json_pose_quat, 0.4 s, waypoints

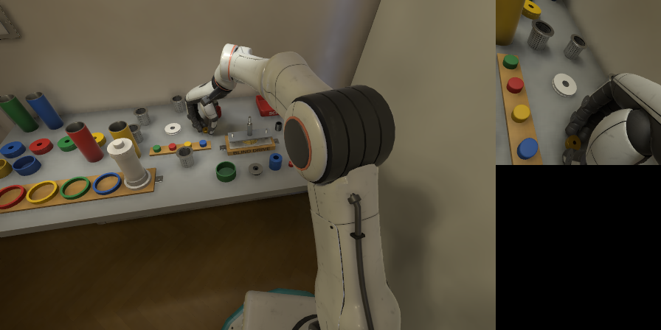R 658 378 22, 1 0 -100, 50 87 0, 18, tips 21 44 176, 34 83 178, 9 85 178, -15 61 80, -31 59 72. Base. Camera 20 165 556, 66 6 -74, 10 -100 0
{"arm": {"position": [0.658, 0.378, 0.022], "rotation": [0.004, 0.258, 0.966, 0.000], "gripper": 0.018, "thumb": [0.021, 0.044, 0.176], "index": [0.034, 0.083, 0.178], "middle": [0.009, 0.085, 0.178], "ring": [-0.015, 0.061, 0.080], "little": [-0.031, 0.059, 0.072]}, "base": [0.000, 0.000, 0.000]}

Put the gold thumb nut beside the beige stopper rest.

{"arm": {"position": [0.658, 0.378, 0.035], "rotation": [0.002, 0.263, 0.965, 0.004], "gripper": 0.041, "thumb": [0.021, 0.032, 0.176], "index": [0.034, 0.099, 0.178], "middle": [0.009, 0.099, 0.178], "ring": [-0.015, 0.061, 0.085], "little": [-0.030, 0.055, 0.076]}}
